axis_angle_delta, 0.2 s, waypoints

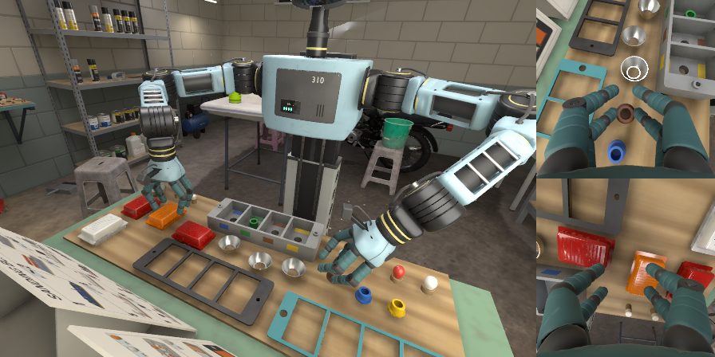R 481 -222 86, 0 0 -100, 23 -97 0, 53, tips 19 -35 131, 19 34 131, -19 34 131, -19 -34 131. L 480 204 72, 14 -60 -79, -97 -22 0, 16, tips 19 16 131, 19 -16 131, -19 -18 131, -19 18 132. Base. Camera 878 236 464, -81 -37 -47, -43 90 4

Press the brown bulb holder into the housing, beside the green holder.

right position: 0.0 0.0 0.0; gripper: 5.2; thumb: 0.0 0.1 0.0; index: 0.0 0.0 0.0; middle: 0.0 0.0 0.0; ring: 0.0 0.0 0.0
left position: -1.1 -2.0 4.1; rotation: -0.47 0.54 -0.70 0.1; gripper: 1.7; thumb: 0.0 0.0 0.0; index: 0.0 0.0 0.0; middle: 0.0 0.5 -0.1; ring: 0.0 -0.4 -0.2
base: 0.0 0.1 0.0
